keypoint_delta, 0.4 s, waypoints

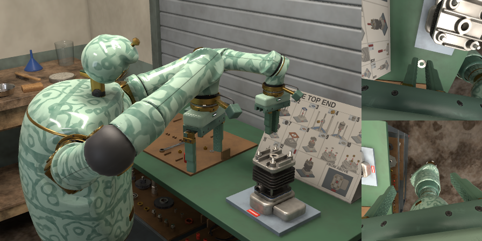R 42 488 973, 0 100 0, -54 0 -84, 110. L 272 604 1383, -1 100 0, -82 -1 -58, 17. Base. Camera 833, -1 38 93, 100 3 0

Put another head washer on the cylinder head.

R500499500499501500499501500 L533486402502500510502500490 B500500500
